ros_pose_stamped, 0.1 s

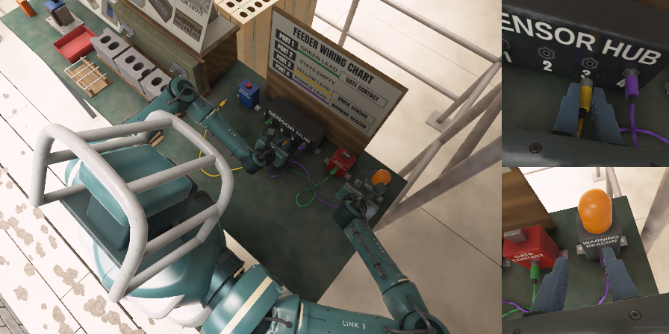R 530 -264 162, 75 1 -66, 1 -100 0, 38. L 543 47 58, 83 0 -56, 0 -100 0, 13. Base. Camera 57 -216 1071, 30 26 -92, 66 -75 0
right_pose: {position: {x: 0.5301, y: -0.2641, z: 0.1623}, orientation: {x: -0.911, y: -0.004, z: -0.412, w: 0.002}}
right_gripper: {position: 0.0376}
left_pose: {position: {x: 0.5426, y: 0.0469, z: 0.0584}, orientation: {x: -0.882, y: -0.001, z: -0.470, w: 0.001}}
left_gripper: {position: 0.0133}
base: {forward: 0.0000, left: 0.0000, turn_left: 0.000}

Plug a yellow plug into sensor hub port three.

right_pose: {position: {x: 0.5299, y: -0.2644, z: 0.1622}, orientation: {x: -0.911, y: -0.004, z: -0.412, w: 0.002}}
left_pose: {position: {x: 0.5477, y: 0.0473, z: 0.0590}, orientation: {x: -0.882, y: 0.000, z: -0.471, w: 0.000}}
left_gripper: {position: 0.0000}
